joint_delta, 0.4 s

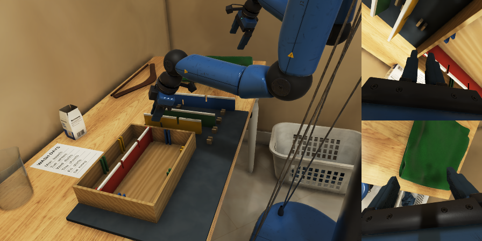R joints 23 -6 120 0 -86 113, 457 -375 231, 44 -18 -88, 59 -68 44, 94. L joints -8 2 93 -4 -67 48, 550 165 125, 46 0 -89, -56 77 -29, 19. Torso joints 832. Base. Camera 31 833 616, 45 -72 -53, -87 -49 -9

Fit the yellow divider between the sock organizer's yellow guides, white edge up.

R500500501500500500500 L388522473406472402500 B500500500
